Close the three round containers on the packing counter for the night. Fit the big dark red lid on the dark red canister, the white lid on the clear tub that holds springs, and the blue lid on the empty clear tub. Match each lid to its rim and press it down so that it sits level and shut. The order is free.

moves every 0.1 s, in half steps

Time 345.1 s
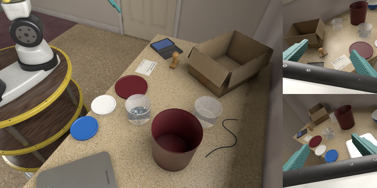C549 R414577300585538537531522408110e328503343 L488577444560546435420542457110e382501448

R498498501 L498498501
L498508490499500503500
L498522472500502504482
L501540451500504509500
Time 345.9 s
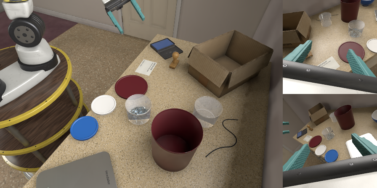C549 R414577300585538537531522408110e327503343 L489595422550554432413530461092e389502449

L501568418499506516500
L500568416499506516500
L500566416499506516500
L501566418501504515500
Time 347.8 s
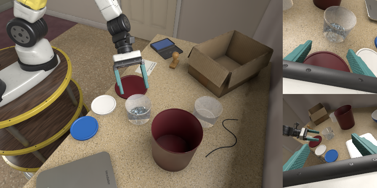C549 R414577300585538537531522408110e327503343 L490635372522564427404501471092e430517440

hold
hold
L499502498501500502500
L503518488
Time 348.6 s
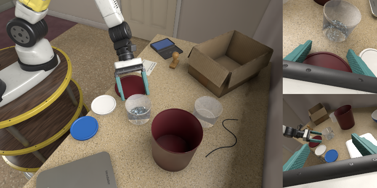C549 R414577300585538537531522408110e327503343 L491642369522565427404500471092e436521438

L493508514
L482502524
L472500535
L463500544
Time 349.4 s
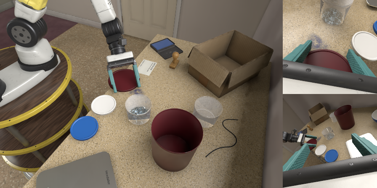C549 R414577300585538537531522408110e327503343 L481642382522564427404501471092e431518443

hold
hold
hold
L499492503
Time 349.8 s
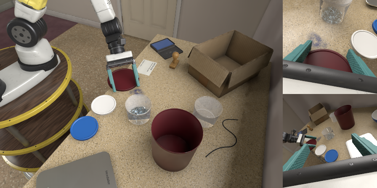C549 R414577300585538537531522408110e327503343 L481642382522564427404500471092e431518444

L499480503500500500500
L501462502498504486500
L498448505499512470460
L494442529498516454460
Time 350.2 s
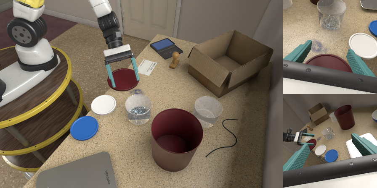C549 R414577300585538537531522408110e327503343 L481633384528560425404515477092e425514445

L487446552496520444460
L483464572494522441500
L480482580493524439500
L477492584495524438460
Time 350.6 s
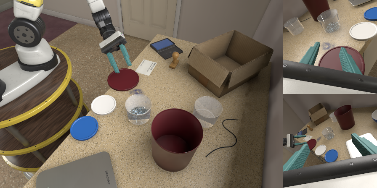C549 R414577300585538537531522408110e327503343 L477627400538542417418556491052e422514452

L475494587495522438500
L474494585495522438500e539550572
L474502581496522440500e539560579
L478526566496524440500
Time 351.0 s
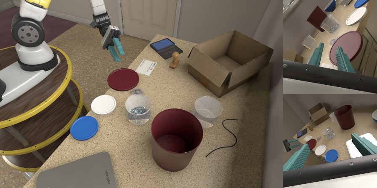C549 R414577300585538537531522408110e328503343 L472627418538521410451587499033e430525467

L482552546496524440500
L488566521496520444500
L491566504497518451500
L495552498497514461500
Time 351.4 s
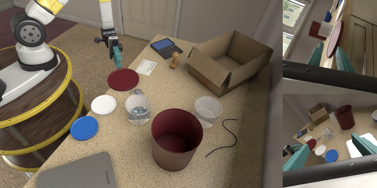C549 R414577300585538537531522408110e328503343 L470641422529504404489599500033e444549482

L496536500498510472500
L497518499499506485500
hold
hold
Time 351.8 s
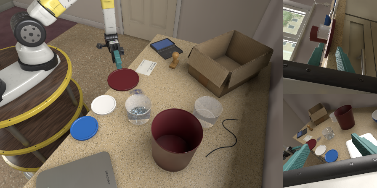C549 R414577300585538537531522408110e327503343 L470644422526500403499600500033e447557485

hold
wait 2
L497498499
L496498497
hold
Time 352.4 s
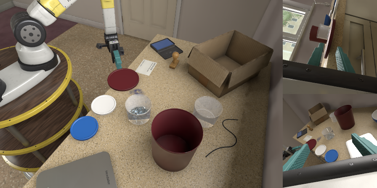C549 R414577300585538537531522408110e327503343 L470644422526500403499600500033e447557485

hold
hold
L502496486501500497500
L509492472
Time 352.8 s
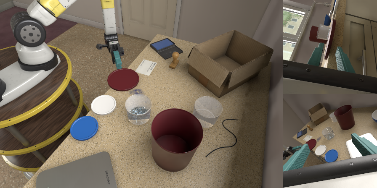C549 R414577300585538537531522408110e327503343 L470644419526500403500600500033e447556484

L508492470
L504496476
hold
hold
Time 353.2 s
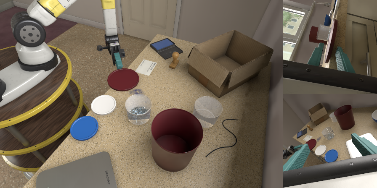C549 R414577300585538537531522408110e328503343 L472643415526500403500600500033e449556482

hold
L497498499499498498473
hold
L498500501500500500500
hold
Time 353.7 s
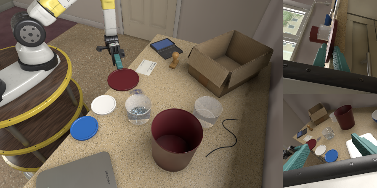C549 R414577300585538537531522408110e327503343 L472644415526500404500600500009e449556482

hold
hold
L497498499500500500497
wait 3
L499482498502500499500
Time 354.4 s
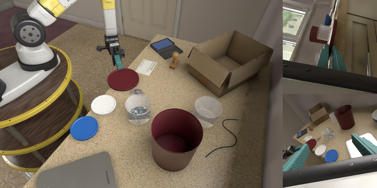C549 R414577300585538537531522408110e327503343 L472644415526500404500600500009e449556482

L501464493
L509446481503500501500
L515434466503500501500
L521426455503500501500
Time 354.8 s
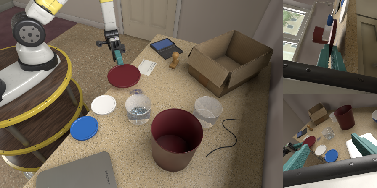C549 R414577300585538537531522408110e327503343 L474633411526502404500600502009e444544477

L524424447503500501500
L525424446503500501500
L525424446503500501500
L525424446504498500500
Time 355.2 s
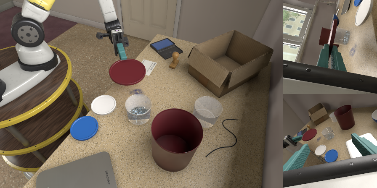C549 R414577300585538537531522408110e327503343 L480616399526505404498600505009e436529466

L526426443
L529432440503500501500
L534442435503500501500
L537460427
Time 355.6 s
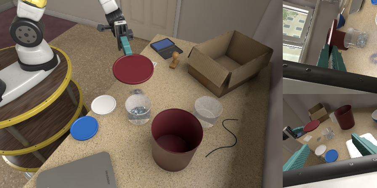C549 R414577300585538537531522408110e327503343 L487602385526508404498600508009e428519456

L538476420503498501500
L541490419504498500500
L541494419504498500500
L543498418
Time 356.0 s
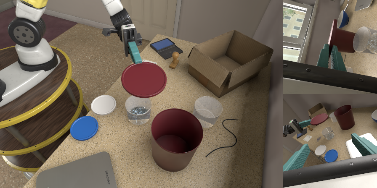C549 R414577300585538537531522408110e327503343 L496598367527511404497599510009e430519449

L543498418503500501500
L542498416504500500500
L542498416504498500500
L541500419504498500500
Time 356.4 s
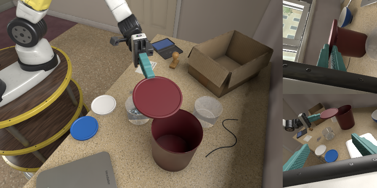C549 R414577300585538537531522408110e327503343 L506598348527513405497599513009e437522441

L540500421504498500500
L534498435503498501500
L523500456503498501500
L512500479
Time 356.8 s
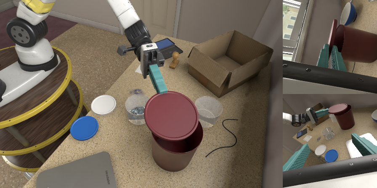C549 R414577300585538537531522408110e327503343 L513598333527516405496599515009e442526435

hold
hold
L499500503
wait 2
L499500503
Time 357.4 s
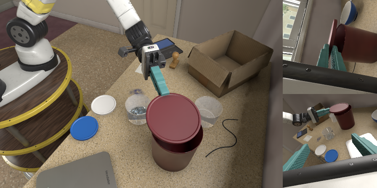C549 R414577300585538537531522408110e327503343 L513598332527516405496599516009e442526434

L500500504
hold
hold
hold
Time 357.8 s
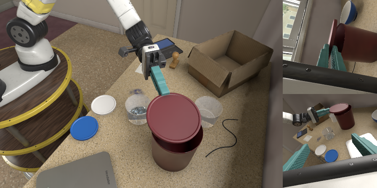C549 R414577300585538537531522408110e327503343 L514598333527516405496599516009e442526434

L502498490
L506500480
L508504474
L509506476
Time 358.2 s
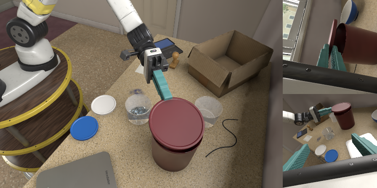C549 R414577300585538537531522408110e327503343 L516599328527516405496599516009e444528432

L507508481
L504514489
L501514497
L499510503
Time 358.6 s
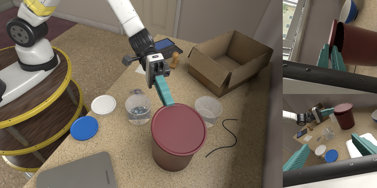C549 R414577300585538537531522408110e327503343 L517602326527516405496599516009e446531430

L496506511
L493502514
L494498511
L497498508
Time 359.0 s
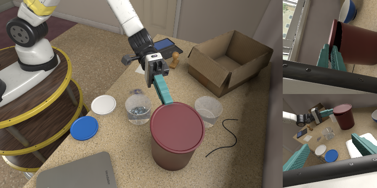C549 R414577300585538537531522408110e327503343 L516602328528516405496599515009e446531431

hold
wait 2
L496498502500500500507
hold
hold
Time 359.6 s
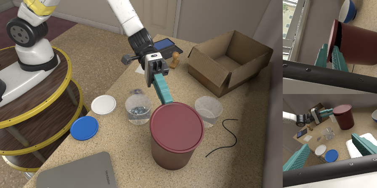C549 R414577300585538537531522408110e327503343 L516603329527516405496599515016e446530431

hold
L497498504
L497500508
L496504511
L497510508
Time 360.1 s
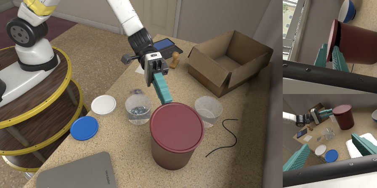C549 R414577300585538537531522408110e327503343 L516603330527516405496599516016e446530432

L497516504
L497518504
L495514509
L493506519
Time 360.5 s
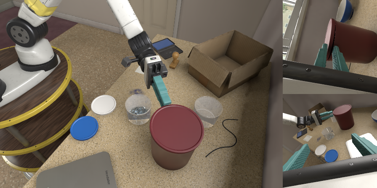C549 R414577300585538537531522408110e327503343 L515607331528516405496599516016e448532432

L493494519499500498540
L496484511500500500540
L497478504500496509540
L500476500499490522540
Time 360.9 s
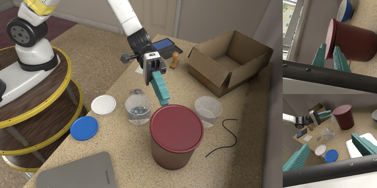C549 R414577300585538537531522408110e327503343 L515604333528517406493599515032e445530434

L502472499499484536534
L503466496501480548500
L502464490500476555500
L504466485500474557500
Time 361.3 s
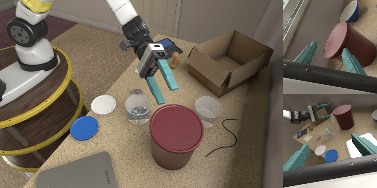C549 R414577300585538537531522408110e327503343 L516598332534528410458590512066e437522433

L506472480500474555500
L508480474499476554500
L509490472501476553500
L508500470501476553500
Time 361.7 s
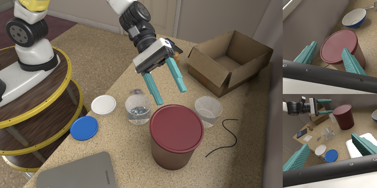C549 R414577300585538537531522408110e327503343 L517594326536543417424565501066e433519430

L507508468499476554500
L507516468500474555500
L505520469500474557500
L502520471499476554500
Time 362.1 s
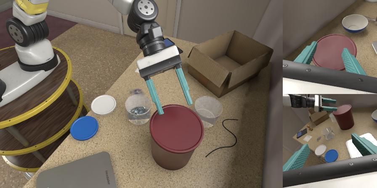C549 R414577300585538537531522408110e327503343 L519597319529557423405529485066e433521417

L501518475500478547500
L502514481499484536500
L501508488499488525500
L500504496
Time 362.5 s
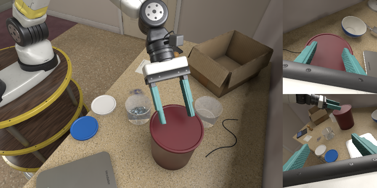C549 R414577300585538537531522408110e327503343 L520600314522564426404502473066e435525407

hold
L499498503500500500500
hold
hold
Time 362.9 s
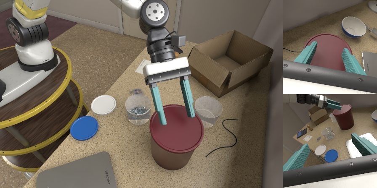C549 R414577300585538537531522408110e327503343 L520600314521565427404501473066e435525407

L509500478500494500500
L522502452500488500500
L530504433500484500500
L535506428500482500500
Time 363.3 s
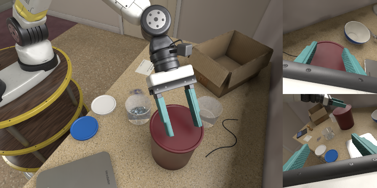C549 R414577300585538537531522408110e327503343 L525601304526565429406500465066e436529399

L530512437499484498500
L521518455499486498500
L510520480499490498500
L502520499
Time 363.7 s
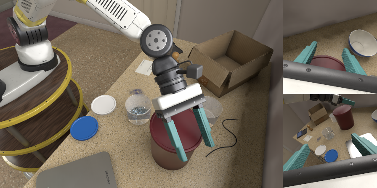C549 R414577300585538537531522408110e327503343 L530605294534565432410501456066e437536389

L496512511
L494504511
L493500512
L494498511
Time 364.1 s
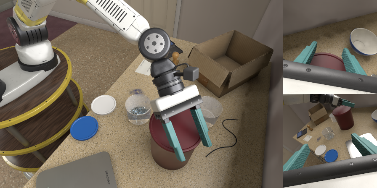C549 R414577300585538537531522408110e327503343 L529607295534564432410501456066e437535390

L495498509
hold
hold
hold
L500488500
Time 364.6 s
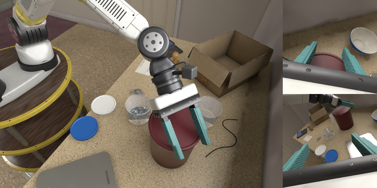C549 R414577300585538537531522408110e327503343 L528607296534564432410501456066e436534391

L499476503
L490472520500496500500
L479476541500492500500
L468480564498490501500
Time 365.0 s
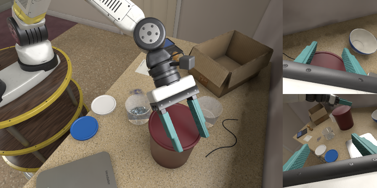C549 R414577300585538537531522408110e327503343 L527602300536564433412501453066e433529394

L460490579499488503500
L452496582501486502500
L449502570500488500500
L459510550500492500500
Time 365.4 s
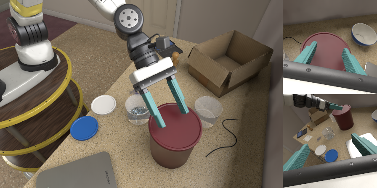C549 R414577300585538537531522408110e327503343 L517601317542564436417500445066e425517407

L474516530
L488516512
L496516506
L497520504
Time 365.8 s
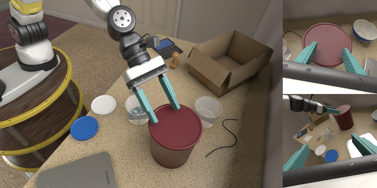C549 R414577300585538537531522408110e327503343 L514604320543564437417500444066e425516412

L497524504
hold
hold
L499518503502500504500
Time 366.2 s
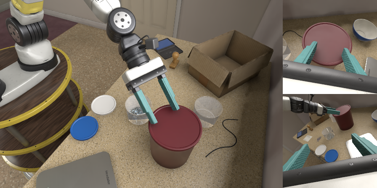C549 R414577300585538537531522408110e327503343 L513605320544563436417500444066e426517413

hold
hold
L500502500503502501500
L506490495503504501500
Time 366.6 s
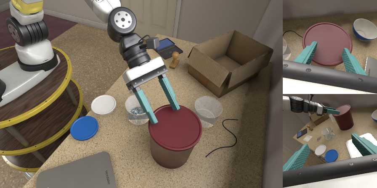C549 R414577300585538537531522408110e328503343 L514605320543564436417500445066e426516413

L525486473503510501500
L539490460502512499500
L529504468500508500500
L512510488
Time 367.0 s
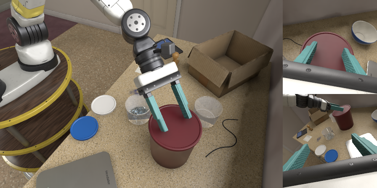C549 R414577300585538537531522408110e327503343 L520605313538565434413500450066e429521405

L502516499
L499524503
L500540504
L499552503
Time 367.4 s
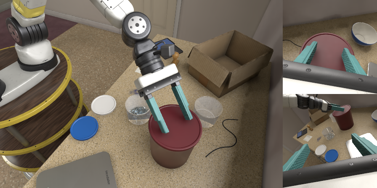C549 R414577300585538537531522408110e327503343 L521605313540562432414500450066e431522406

L498554505
L496554506
hold
hold
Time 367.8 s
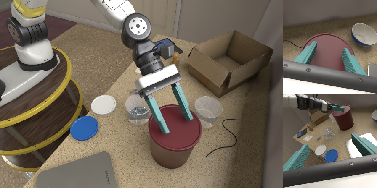C549 R414577300585538537531522408110e328503342 L521605313540561432413500450066e433523408

L491532509509502505500
L484510514509506505540
L464490528508508503540
L443474547505510502540
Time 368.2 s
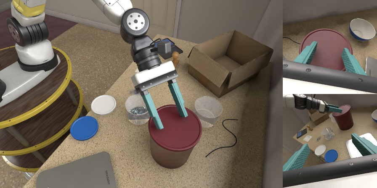C549 R415577300585538538531523408110e328503343 L516604317536564432411500454068e430520409

L426472564502512499540
L416488570500514500532
L414498571501514502500
L416500570501514502500
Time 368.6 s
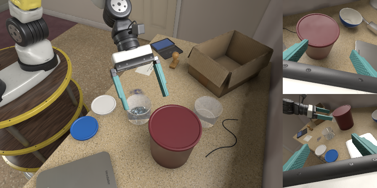C549 R414577300585538537531522408110e327503343 L499601332529564429407501463110e420511423

L413500570500514500500
L414504571500514500500
L417518568501514502500
L422536563501514502500
